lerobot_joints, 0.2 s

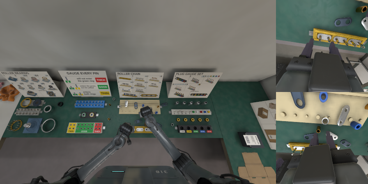R joints -7 3 -36 93 15 -85 6, 326 -56 75, 1 0 -100, 25 -97 0, 29. L joints -18 18 -48 111 20 -86 30, 209 75 101, 1 0 -100, -1 -100 0, 56. Torso joints 643. Base. Head 0 69. Camera 216 0 950, 36 0 -93, 0 -100 0
{"right_j1.pos": -6.7, "right_j2.pos": 3.4, "right_j3.pos": -35.6, "right_j4.pos": 92.5, "right_j5.pos": 14.8, "right_j6.pos": -84.7, "right_j7.pos": 6.3, "right_grip.pos": 31, "left_j1.pos": -17.6, "left_j2.pos": 18.2, "left_j3.pos": -47.5, "left_j4.pos": 111.3, "left_j5.pos": 20.1, "left_j6.pos": -85.6, "left_j7.pos": 29.6, "left_grip.pos": 59, "t1.pos": 642.6, "forward.pos": 0.0, "left.pos": 0.0, "turn_left.pos": 0.0, "pan.pos": 0.0, "tilt.pos": 68.7}

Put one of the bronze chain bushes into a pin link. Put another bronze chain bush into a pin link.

{"right_j1.pos": -5.9, "right_j2.pos": 2.7, "right_j3.pos": -37.0, "right_j4.pos": 91.1, "right_j5.pos": 15.2, "right_j6.pos": -84.3, "right_j7.pos": 7.1, "right_grip.pos": 31, "left_j1.pos": -22.6, "left_j2.pos": 16.6, "left_j3.pos": -36.0, "left_j4.pos": 115.2, "left_j5.pos": 17.3, "left_j6.pos": -87.1, "left_j7.pos": 21.4, "left_grip.pos": 33, "t1.pos": 642.5, "forward.pos": -0.1, "left.pos": 0.2, "turn_left.pos": 0.0, "pan.pos": 0.0, "tilt.pos": 68.7}
